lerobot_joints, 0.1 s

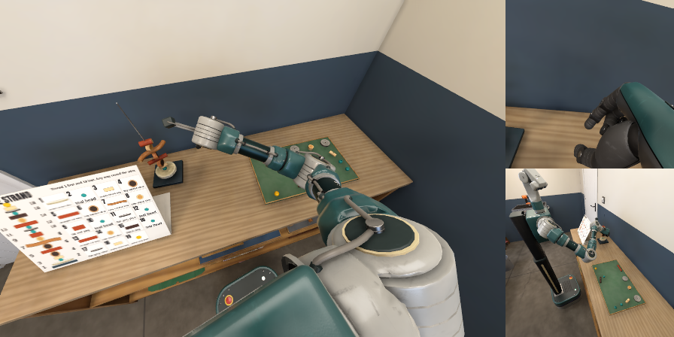R joints 44 30 -48 108 14 -85 86, 614 -66 219, 28 31 -91, 86 -50 10, 12, tips 15 28 124, 15 66 125, 6 44 74, -10 40 66, -21 39 59. Torso joints 726. Base. Head -28 55. Camera 118 -36 687, 51 -27 -82, -46 -89 0
{"j1.pos": 43.6, "j2.pos": 30.1, "j3.pos": -47.5, "j4.pos": 108.5, "j5.pos": 14.1, "j6.pos": -84.9, "j7.pos": 86.0, "grip.pos": 12, "thumb_x.pos": 15.2, "thumb_y.pos": 27.9, "thumb_z.pos": 124.4, "index_x.pos": 15.2, "index_y.pos": 65.5, "index_z.pos": 125.4, "middle_x.pos": 6.1, "middle_y.pos": 43.7, "middle_z.pos": 74.0, "ring_x.pos": -9.6, "ring_y.pos": 40.0, "ring_z.pos": 65.8, "little_x.pos": -21.0, "little_y.pos": 39.1, "little_z.pos": 59.1, "t1.pos": 726.1, "forward.pos": 0.0, "left.pos": 0.0, "turn_left.pos": 0.0, "pan.pos": -27.6, "tilt.pos": 54.7}

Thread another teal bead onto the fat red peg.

{"j1.pos": 38.5, "j2.pos": 35.2, "j3.pos": -45.0, "j4.pos": 114.0, "j5.pos": 11.5, "j6.pos": -90.0, "j7.pos": 93.0, "grip.pos": 12, "thumb_x.pos": 15.1, "thumb_y.pos": 28.1, "thumb_z.pos": 124.4, "index_x.pos": 15.0, "index_y.pos": 65.9, "index_z.pos": 125.7, "middle_x.pos": 5.9, "middle_y.pos": 44.0, "middle_z.pos": 74.3, "ring_x.pos": -9.7, "ring_y.pos": 40.8, "ring_z.pos": 65.5, "little_x.pos": -21.4, "little_y.pos": 39.9, "little_z.pos": 58.6, "t1.pos": 727.1, "forward.pos": -0.1, "left.pos": -0.1, "turn_left.pos": 0.0, "pan.pos": -27.5, "tilt.pos": 54.7}
